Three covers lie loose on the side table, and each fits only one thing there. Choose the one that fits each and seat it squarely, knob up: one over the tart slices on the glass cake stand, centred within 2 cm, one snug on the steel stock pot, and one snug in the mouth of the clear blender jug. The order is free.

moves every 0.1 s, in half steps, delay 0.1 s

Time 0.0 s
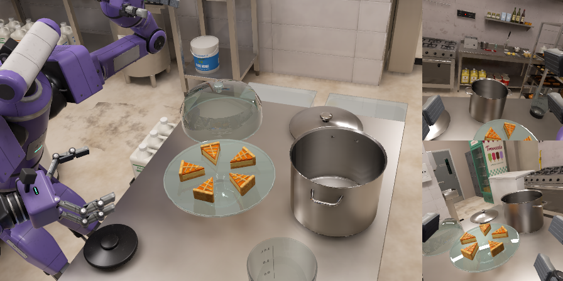C538 R423663433585507553546541421128e319726400 L455621557582507443449463422128e425683639

hold
L508514510504500504500
L523536523508498508500
L537554539512498512500
L547568549516498516460
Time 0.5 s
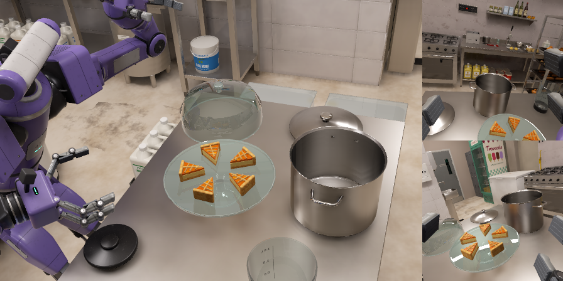C538 R423663433585507553546541421128e319726400 L458626560582513444451464420128e424686639

L551574553518498518460
L551576553518498518460
L549578551518496518460
L547578551518496518474
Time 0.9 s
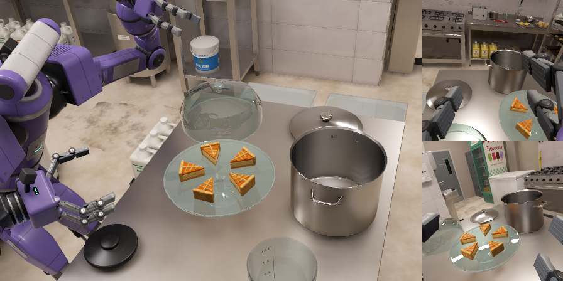C538 R423663433585507553546541421128e319726400 L469643572580531448456470415075e421699639

L545580549518496518500
L541584545518496518500
L537590539520496517500e462522517
L533594535520496517500e455514523
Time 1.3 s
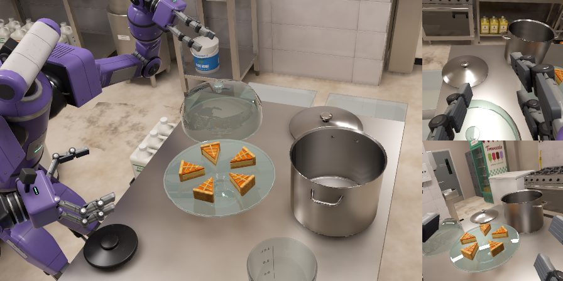C538 R423663433585507553546541421128e319726400 L479661583576548455462477411060e416708640

L525594527518498518500e459516519
L517594522516498516500e468520509
L510580514514498512500
L504560506510498508500
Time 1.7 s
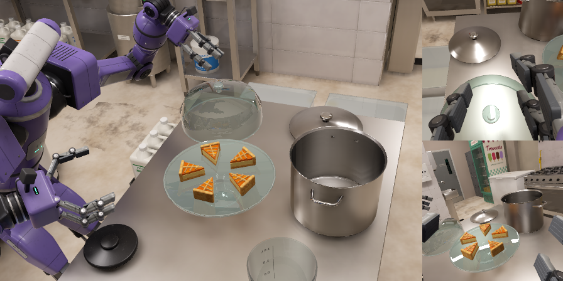C538 R423663433585507553546541421128e319726400 L484680588570561463465484408060e407712644

L500534502504498504500
L500514500
hold
hold
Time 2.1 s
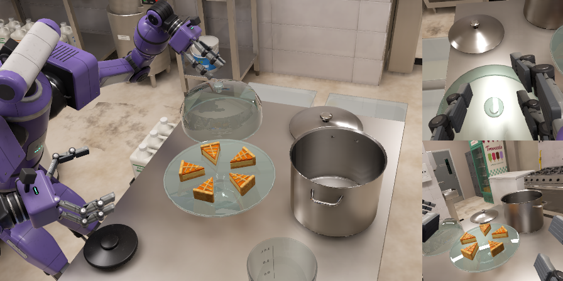C538 R423663433585507553546541421128e319726400 L485689589568565466467487407060e404715644

L500502500
L500522502
L502544502
L502556502
L500556500e472538489
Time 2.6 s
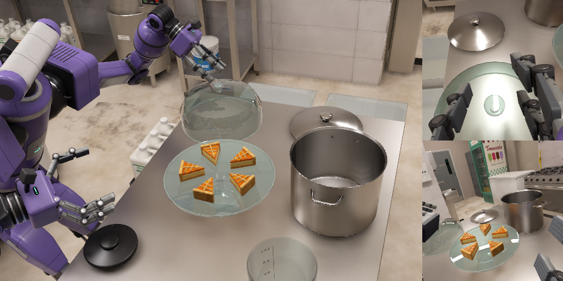C538 R423663433585507553546541421128e319726400 L485694589568565466467487407060e401719644

L498544500e478530489
L500530500e486518492
L500516500e494506496
hold
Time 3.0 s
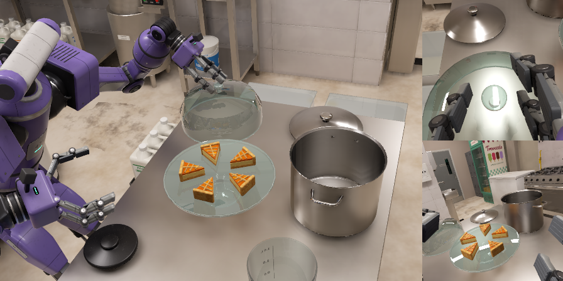C538 R423663433585507553546541421128e319726400 L485704589568565466467487407060e396726642

hold
L500500500500500502460
hold
hold
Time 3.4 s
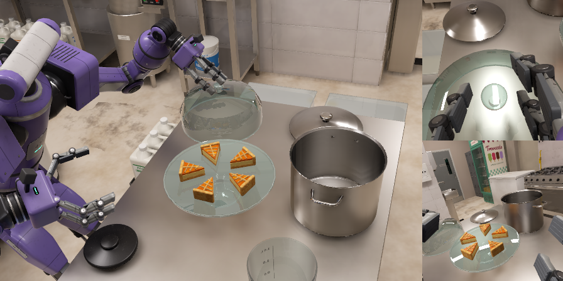C538 R423663433585507553546541421128e319726401 L485704589567566466467487407060e395726642

hold
hold
hold
hold
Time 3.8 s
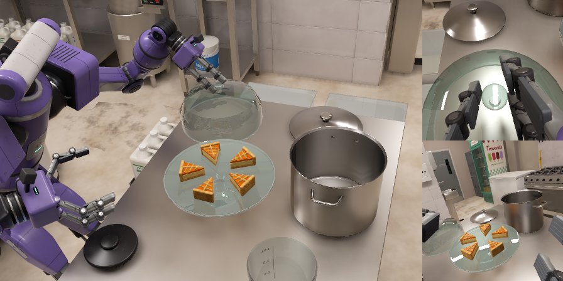C538 R423663433585507553546541421128e319726401 L485704589567566466467486407032e396725642

hold
L500498500502500498500e508512488
Le521530469
Le531540457
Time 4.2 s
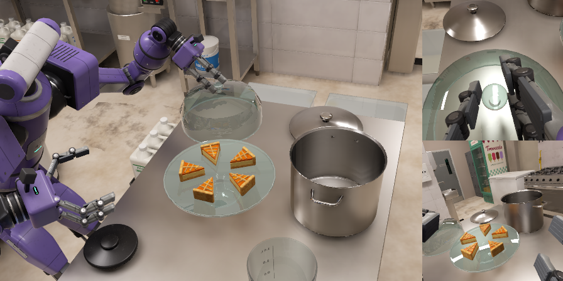C538 R423663433585507553546541421128e319726401 L485704589567566467467486407032e396727641

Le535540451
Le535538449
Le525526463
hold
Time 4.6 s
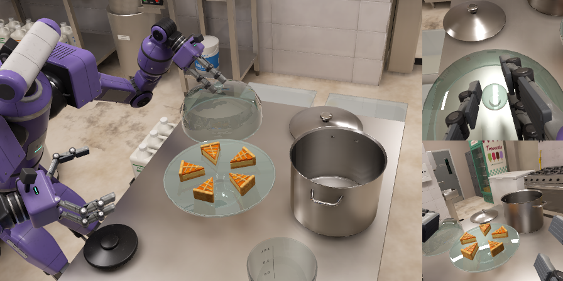C538 R423663433585507553546541421128e319726400 L485704589567566467467487407032e404735630

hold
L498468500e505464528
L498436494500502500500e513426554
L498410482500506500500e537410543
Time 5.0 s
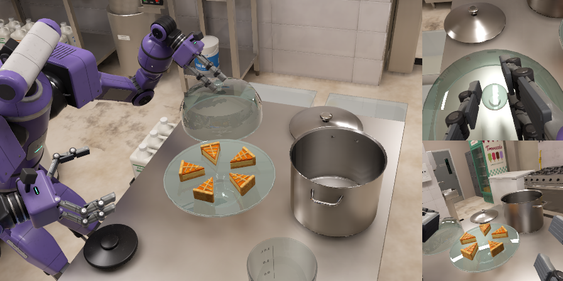C538 R423663433585507553546541421128e319726400 L485700589567566467467487407033e405734631

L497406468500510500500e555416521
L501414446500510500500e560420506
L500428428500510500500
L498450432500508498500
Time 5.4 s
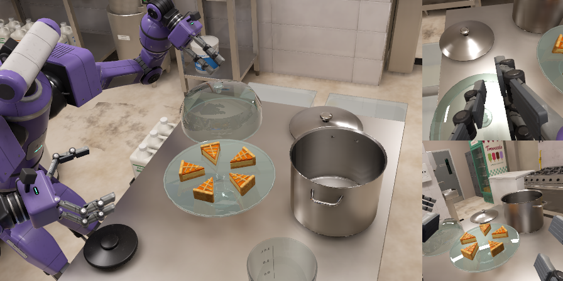C538 R423663433585507553546541421128e319726401 L485680579565566463461487409020e416714637

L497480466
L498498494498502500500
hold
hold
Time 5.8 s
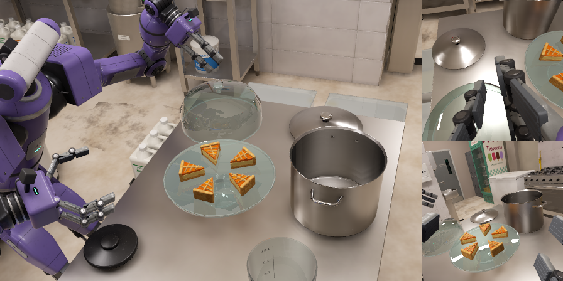C538 R423663433585507553546541421128e319726401 L484676573564566461458487410020e421705637

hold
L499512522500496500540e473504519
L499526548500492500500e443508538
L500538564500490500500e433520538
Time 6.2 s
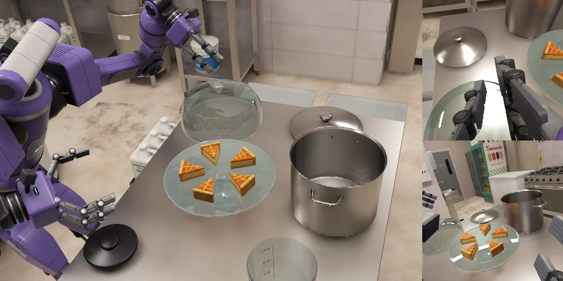C538 R423663433585507553546541421128e319726401 L484678576565566462460487409020e419706639

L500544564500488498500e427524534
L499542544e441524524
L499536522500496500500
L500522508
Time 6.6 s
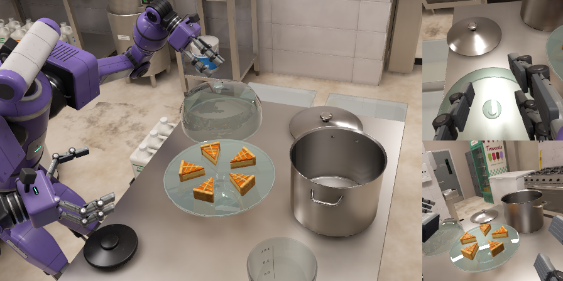C538 R423663433585507553546541421128e319726401 L484686587567565466465487407054e404711646

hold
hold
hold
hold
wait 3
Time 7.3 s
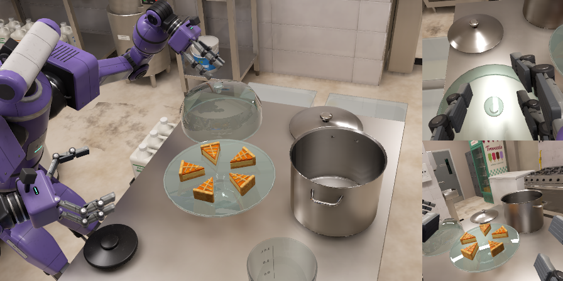C538 R423663433585507553546541421128e319726400 L484689588568566466466487407060e402713646

L502524500
L504548500500498500500
L502558502
L500556502
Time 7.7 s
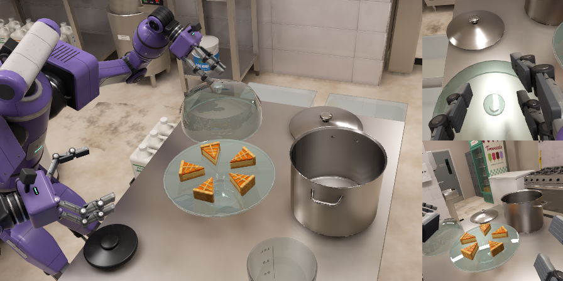C538 R423663433585507553546541421128e319726400 L484695588568566467467487406060e400716645

L500544500
L500530500e484524492
L498514500e494514492
hold
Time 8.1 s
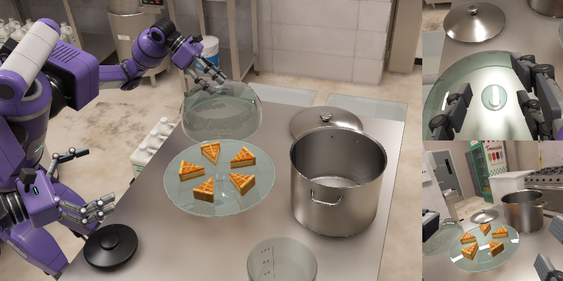C538 R423663433585507553546541421128e319726400 L484704588568566467467487406060e394723644

L500500500
L500500500500500500460
hold
hold
hold
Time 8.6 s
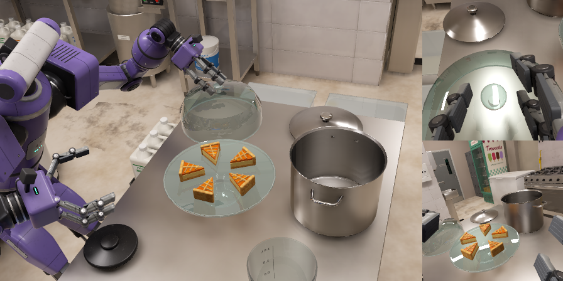C538 R423663433585507553546541421128e319726401 L484704588568565467467487406057e394724643

hold
hold
hold
hold
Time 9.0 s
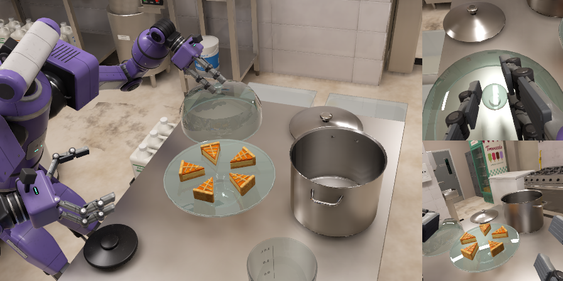C538 R423663433585507553546541421128e319726401 L484704588568565467467487406032e394724643

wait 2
L502470498502504500500
L502438494502506500500
L500410482500508498500
L495398468500512498500
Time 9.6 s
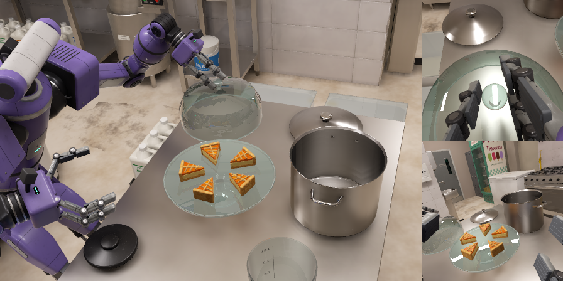C538 R423663433585507553546541421128e319726401 L485700588567566466466487407032e398719645

L497404448500516498500e564428498
L498420428500516496500e560432492
L498438414498516496500e548430493
L495452404500516498500
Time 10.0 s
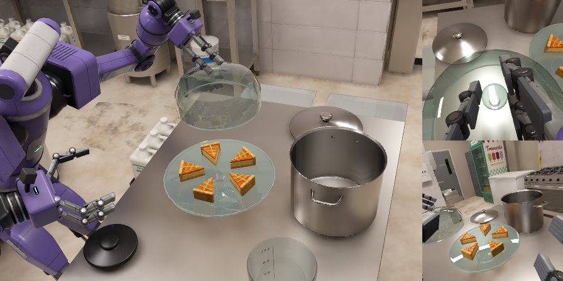C538 R423663433585507553546541421128e319726401 L484679577562567458455487412032e412702645

L495466400500516498500
L497478396500516498500
L497486394498516498500
L495490394498518498500
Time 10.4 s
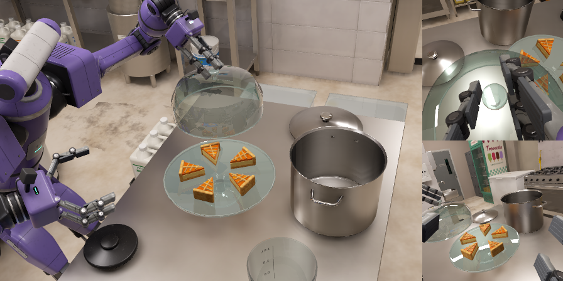C538 R423663433585507553546541421128e319726400 L484672557558566452446487417032e420684643

L493494396500518498500
L493494400500516498500
L496494412498514498500
L498494422498512498500e461334451
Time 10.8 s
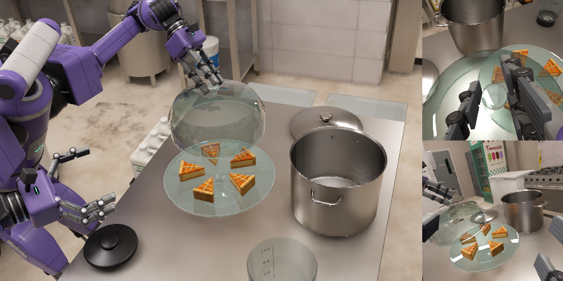C538 R423663433585507553546541421128e319726400 L483671531550566444435487425032e421657639

L498494424500510498500e474362433
L496498414502512498500
L498496410500514498500
L498496424500512498500e518456433
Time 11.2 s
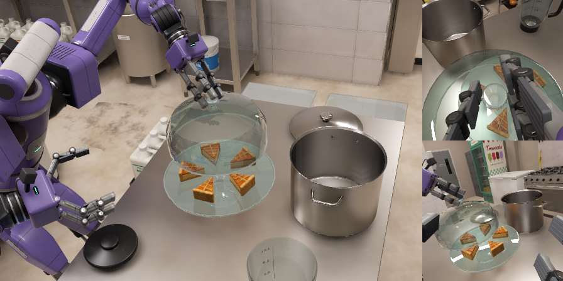C538 R423663433585507553546541421128e319726401 L483671513545566440428487432032e416625624

L499496448e519482459
L497494476498502498500e512498484
Le504504500
hold
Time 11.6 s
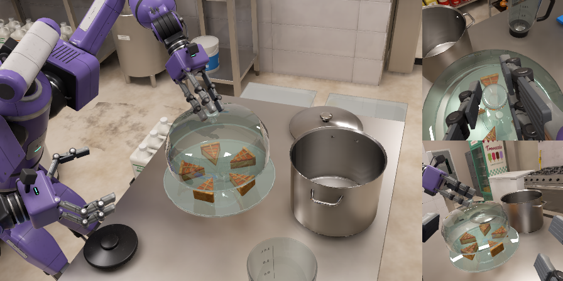C538 R423664433585507553546541421128e319726401 L483671500542566438425487436032e419619613

hold
hold
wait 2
L498496504
hold
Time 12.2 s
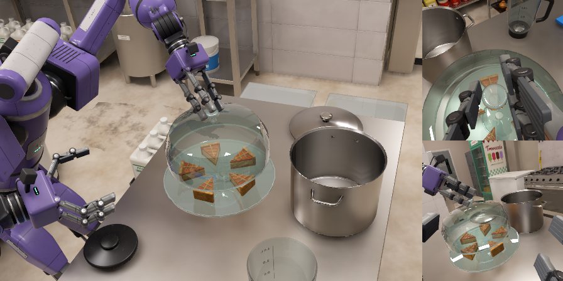C538 R423663433585507553546541421128e319726401 L483671500542566437424487436032e419619614

hold
L498496496
L495502480
L495512466e515496472
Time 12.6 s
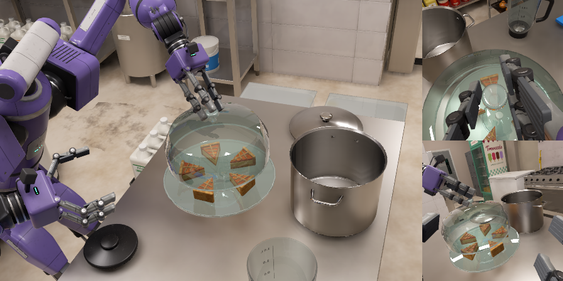C538 R423663433585507553546541421128e319726401 L483671500542566437424487436032e419619614

L495530472500502500500e525514481
L498544486e522516491
L498546498
L496538502
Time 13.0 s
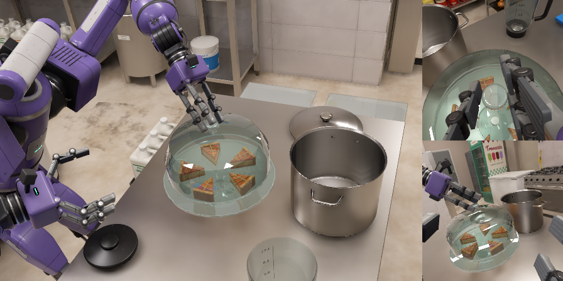C538 R423663433585507553546541421128e319726401 L482678495542566437424487436032e423620609

L496526502
L498516500
L498508502
L498502502500500500500
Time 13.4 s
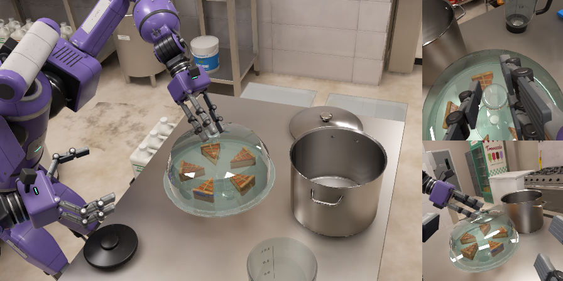C538 R423663433585507553546541421128e319726401 L482684495541565437424487437032e424620608

hold
hold
hold
L500498500500500498528
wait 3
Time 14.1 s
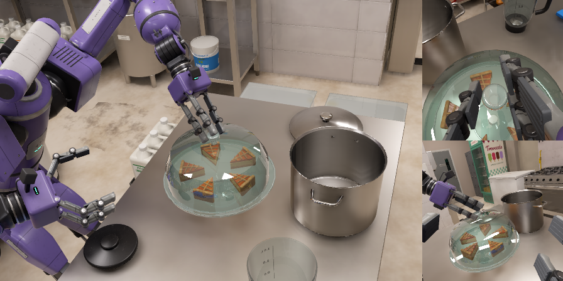C538 R423663433585507553546541421128e319726401 L482685495541565436424486437032e424620608

hold
hold
hold
hold
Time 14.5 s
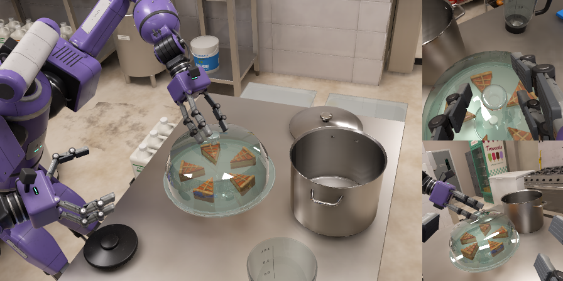C538 R423663433585507553546541421128e319726401 L482685494541565436424486437060e424620608

hold
hold
R490514508490494498500 L500470500
R480530517480488497500 L500440506500498500500
R475540523474484497500 L503430526500492500500
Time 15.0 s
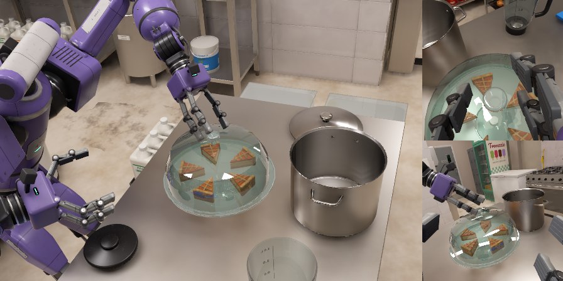C538 R421666434583509555549536420128e319727401 L482680495541565436424486436060e424620609

R473546529470480497460 L509436550500484500500
R471550529470480497460 L516454576500478500500
R471552529470480497460 L519472596502474500500
R473550527468478497500 L521484603502472500500
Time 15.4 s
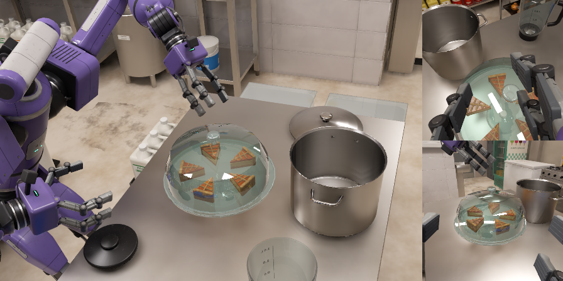C538 R416675439576518562559519422128e317730404 L484669505548565441431486429060e420623618

R473552527468478497500 L521490605500472500500
R477556523468480497460 L521494605500472500500
R481558521468480497466 L521494605502472502500
R482558516468480497500 L521494603502474502500
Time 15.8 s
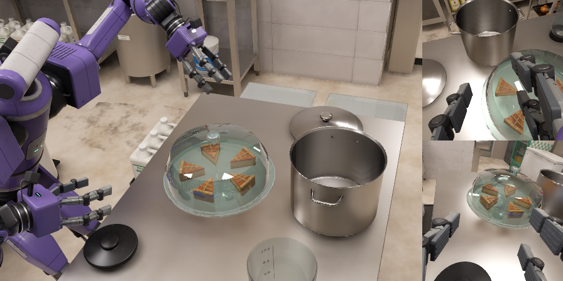C538 R409688446566533567572496431087e314732406 L488665531560565454449486415060e418640634

R484560512468480497500 L521494597502474500500
R486562510468480497500e498504502 L516496580502478500500
R488562508468480497500e500504502 L512496556502484500500
R492562506468480497500e498500502 L507498528
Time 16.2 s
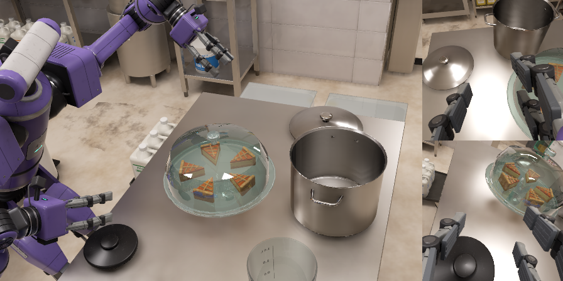C538 R406702448557548567582478447074e313734407 L492664551566565464463486408060e420661641

R494560502470482497500e496498502
R496550500478486499500
R498538500488492500500
R500522500494498500500
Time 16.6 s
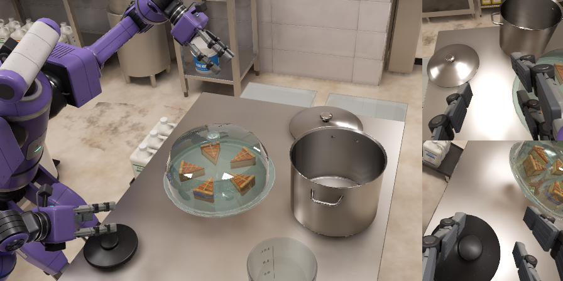C538 R405714449550559563587467463074e312734408 L492664553567565466466487407060e420663641

L500500502
R500500500500500500500
R500498500
R500502500
R498524502
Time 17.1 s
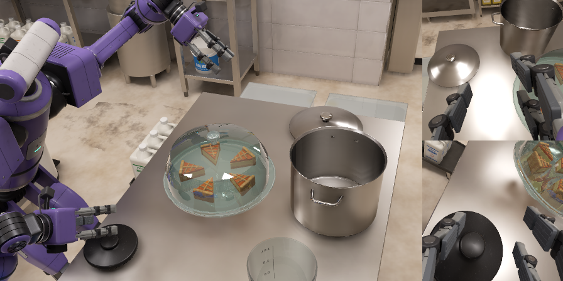C538 R405716449550560563587466463074e311735408 L492664553567566466466487407060e420663641

R498546502
R498556502
R500556500
R500544500
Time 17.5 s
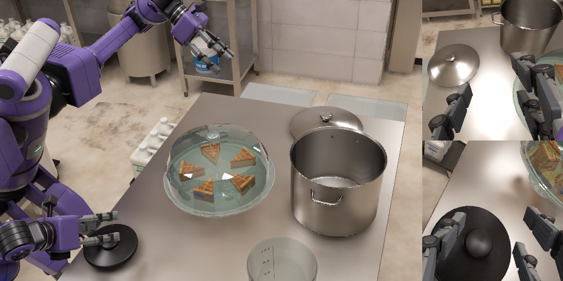C538 R405725450550560563587466463074e307739413 L492664553567566466466487407060e420663641

R498530500
R498516500
R500504500
hold
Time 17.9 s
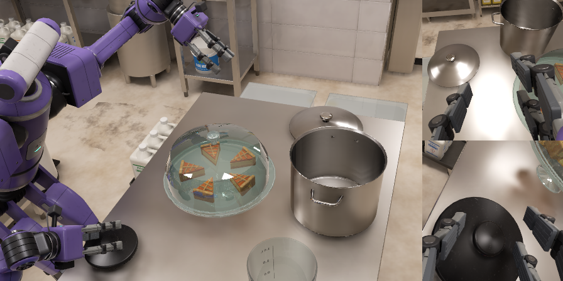C538 R404732450550560563587466463074e304742417 L492664553567566466466487407060e420663641

R500500500498500500462
hold
hold
hold
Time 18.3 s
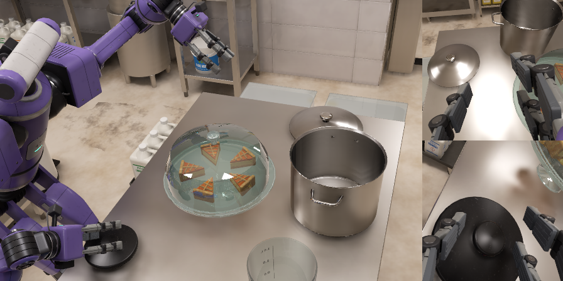C538 R404732450550560562587466464070e304742416 L492664553567566466466487407060e420663641

hold
hold
hold
hold
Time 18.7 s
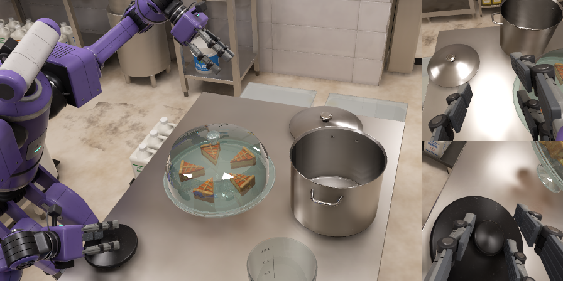C538 R404732450550560562587466464048e304742416 L492664553567566466466487407060e420663641

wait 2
R506468498502504500500
R514436492502510500500e533480469
R533422479500518500500e549468457
R553418469500526500500e557458452
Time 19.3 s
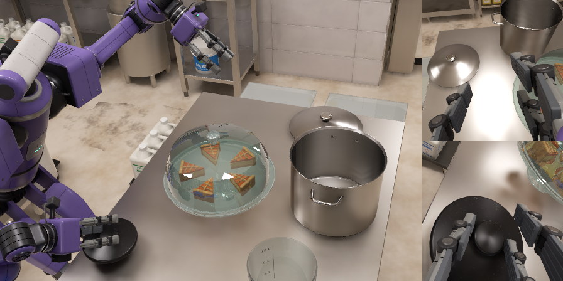C538 R407723448553560560585466459048e307740413 L492664553567566466466487407060e420663641

R569422460500530500500e563452452
R575432454500530498500
R579438452500530498500
R581440452500532498500
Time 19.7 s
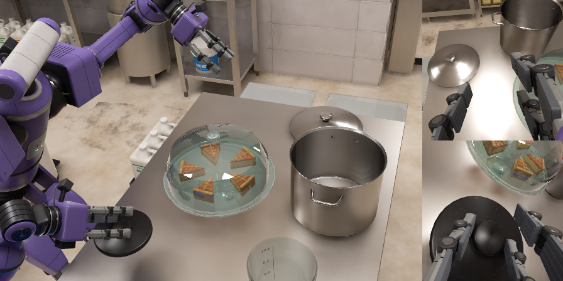C538 R422706439564561547574467441048e321729402 L492664553567566466466487407060e420663641

R583444450500532498500
R585448448500532498500e563452476
R587450448500532498500e568454482
R587452448498532498500e568452486
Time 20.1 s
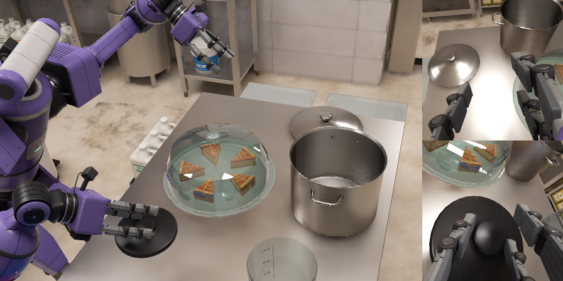C538 R438695429573561532560467427048e335717395 L492664553567566466466487407060e420663641

R585452448498532498500e568452492
R585452448500532498500 L500500500
R587454448500532498500
R587456446498532498500
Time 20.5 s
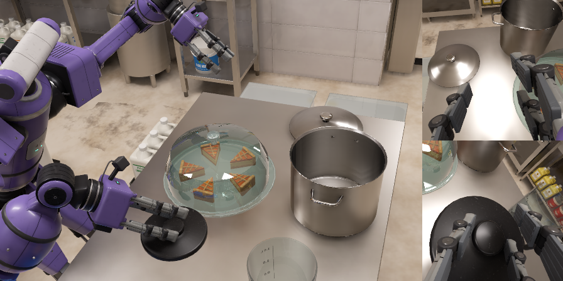C538 R458684418578561514541467415048e350705393 L492664553568565466466487407060e420663641

R587458446498530498500
R589460448500530498500e581462522
R587466448500530498500e581466528
R583476452498528500500
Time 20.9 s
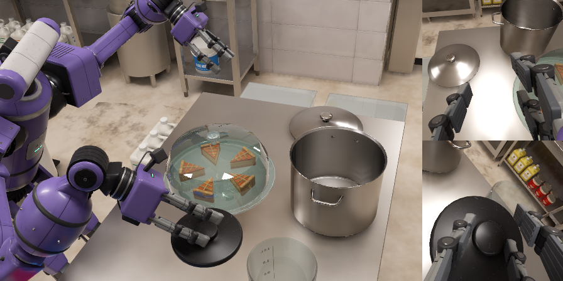C538 R480673404579561494517467407048e368695396 L492664553568566466466487407060e420663641

R563494464498522500500
R541508477498512498500
R520510487498506498500
hold
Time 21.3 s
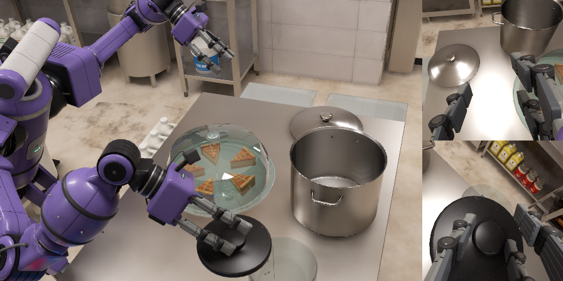C538 R492672397578560482505467406048e379689401 L492664553567566466466487407060e420663641

hold
R500504502
hold
hold
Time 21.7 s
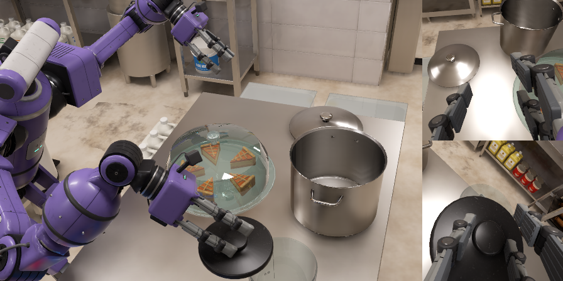C538 R492672397578560482504466406048e380689401 L492664553567566466466487407060e420663641

hold
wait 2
R530502495
R564502490
R586504488498500500500
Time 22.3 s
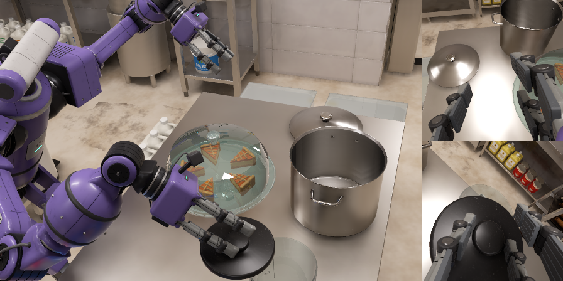C538 R493673396578560482504466406048e382689402 L492664553567566466466487407060e420663641

R588510486
R566524490
R538534493
R518534496498500498500
